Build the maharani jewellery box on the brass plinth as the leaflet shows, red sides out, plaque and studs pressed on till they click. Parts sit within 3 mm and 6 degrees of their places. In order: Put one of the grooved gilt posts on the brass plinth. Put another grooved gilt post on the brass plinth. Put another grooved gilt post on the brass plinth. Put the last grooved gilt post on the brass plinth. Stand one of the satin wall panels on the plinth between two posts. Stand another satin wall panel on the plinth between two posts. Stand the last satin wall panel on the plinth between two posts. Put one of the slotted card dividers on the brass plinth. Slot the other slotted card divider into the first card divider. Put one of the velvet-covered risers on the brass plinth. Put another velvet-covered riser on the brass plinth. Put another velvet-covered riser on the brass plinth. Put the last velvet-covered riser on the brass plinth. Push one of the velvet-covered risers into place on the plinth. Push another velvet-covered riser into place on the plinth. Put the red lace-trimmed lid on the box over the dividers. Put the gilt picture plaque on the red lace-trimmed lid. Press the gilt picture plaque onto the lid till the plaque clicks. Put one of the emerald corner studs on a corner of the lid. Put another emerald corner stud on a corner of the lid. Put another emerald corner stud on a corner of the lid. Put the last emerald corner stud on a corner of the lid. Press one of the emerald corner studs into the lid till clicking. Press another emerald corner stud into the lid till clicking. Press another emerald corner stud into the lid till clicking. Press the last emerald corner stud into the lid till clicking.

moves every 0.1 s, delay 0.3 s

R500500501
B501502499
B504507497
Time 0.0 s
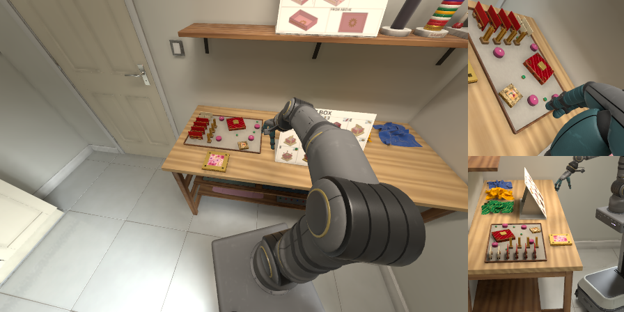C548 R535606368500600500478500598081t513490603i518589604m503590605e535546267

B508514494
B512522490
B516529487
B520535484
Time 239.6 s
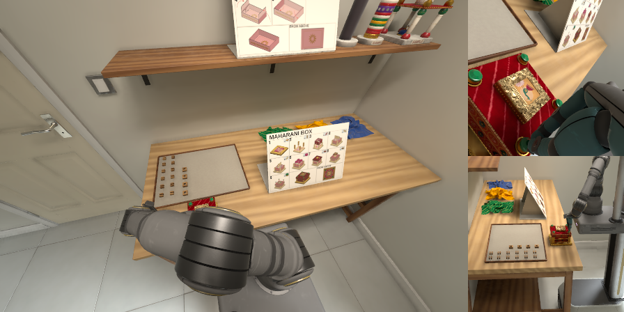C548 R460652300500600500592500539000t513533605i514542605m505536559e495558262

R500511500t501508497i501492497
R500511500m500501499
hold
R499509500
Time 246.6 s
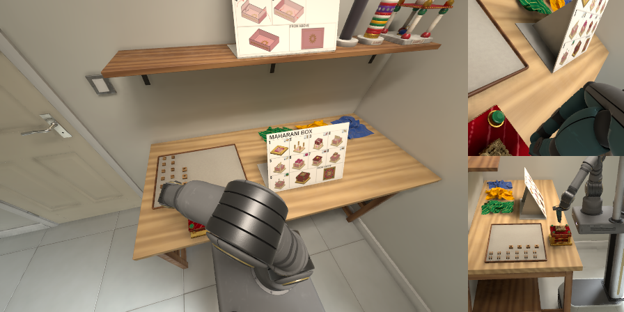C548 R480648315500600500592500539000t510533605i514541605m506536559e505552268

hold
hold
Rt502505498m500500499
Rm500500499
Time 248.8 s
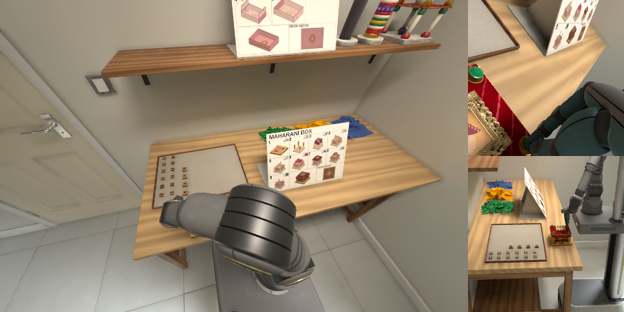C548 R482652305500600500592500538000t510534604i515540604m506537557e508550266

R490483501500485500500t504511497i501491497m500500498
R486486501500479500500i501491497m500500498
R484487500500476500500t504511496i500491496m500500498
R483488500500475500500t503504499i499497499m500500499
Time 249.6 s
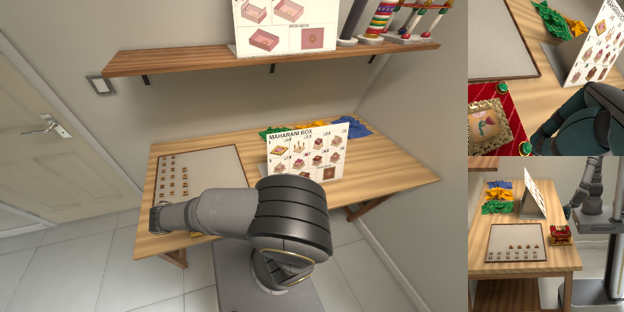C548 R474642305500600500572500569000t508534605i515539604m506537554e516547268

R487490501500480501500t503502499i500502500
R491493501500485501500m500500502
Rt503503499i500499500
R499499501500497500500i500501500m500500501
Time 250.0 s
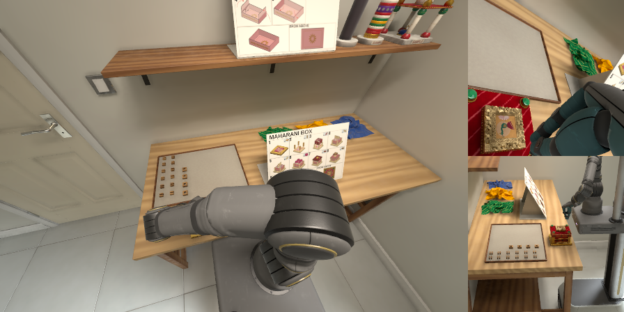C548 R467637305500600500545499590000t509534605i515541605m506537560e522546269

Ri501500500
Rt503506499i501497499m500500498
Rm500500497
R501498501500499500500t502503499i500498499
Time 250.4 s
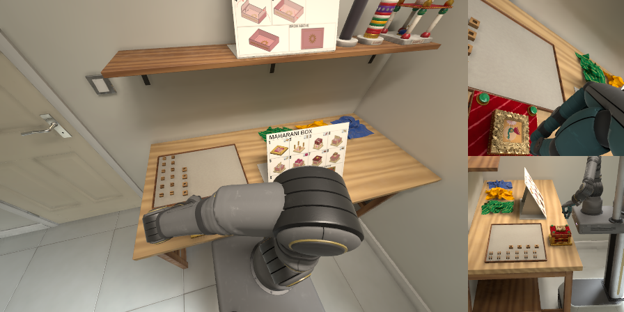C548 R466636305500600500538500593000t510534604i515542605m506537562e524546270

R501493501500496500500t501490502i499510502m500499500
R501487501500492500500t501467502i497534502m500500502
R501480501500488500500t501456498i498546498m500500503
R501476501499485500500t502463496
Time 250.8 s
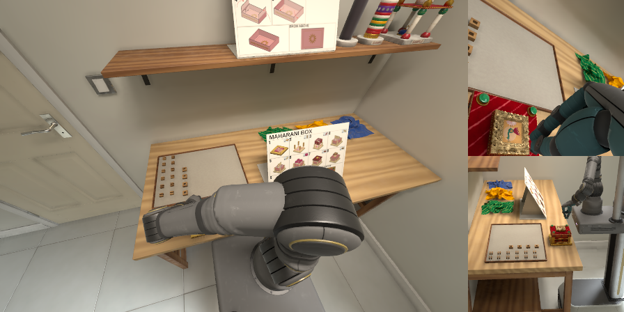C548 R466636305500600501537500593000t510535604i516542605m506537559e524546270

R501474501500484500500e530501515
R501475501500484500500t501492498e529503516
R501475500500484500500
R501476501500485500500t501500500i499500500
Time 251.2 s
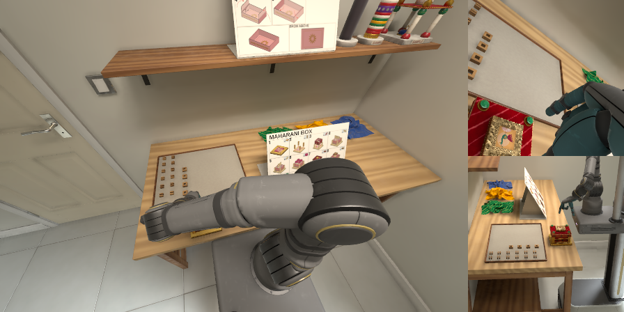C548 R466627305500600500520500598058t512491604i514588604m506537562e534546274

R500479501500487500500t500501500
R500484501500490500500
R500490501500494500500
hold
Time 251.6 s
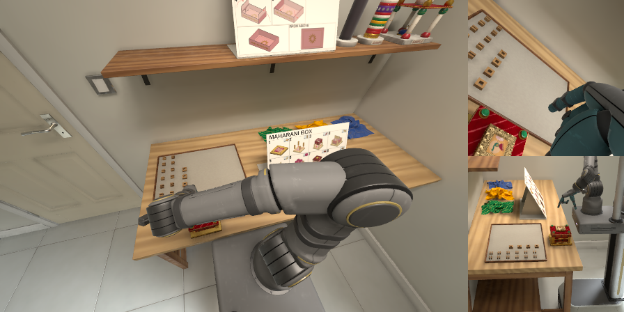C548 R466619305500600500502500600061t513489603i513589604m506537562e542547278

hold
hold
hold
hold
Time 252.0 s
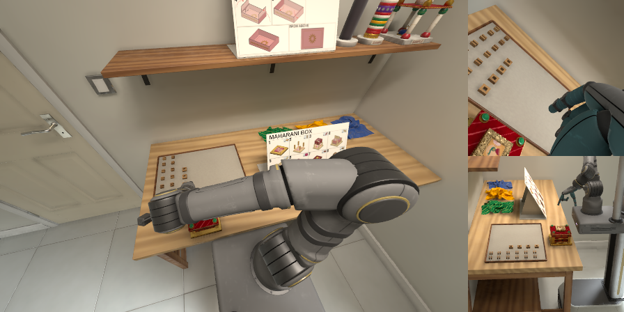C548 R466616305500600500495500600060t512490603i513589604m506537562e546548279

hold
hold
hold
hold
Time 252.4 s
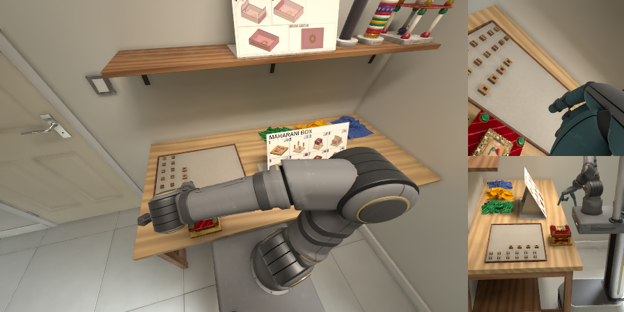C548 R466616305500600500495500600060t512490603i513589604m506537562e546548279

hold
hold
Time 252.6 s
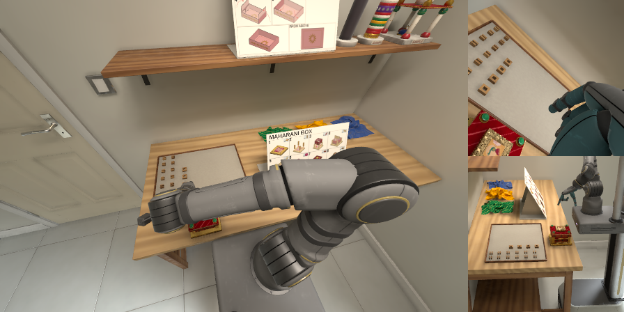C548 R466616305500600500495500600060t512490603i513589604m506537562e546548279

hold
hold
hold
hold
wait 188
done
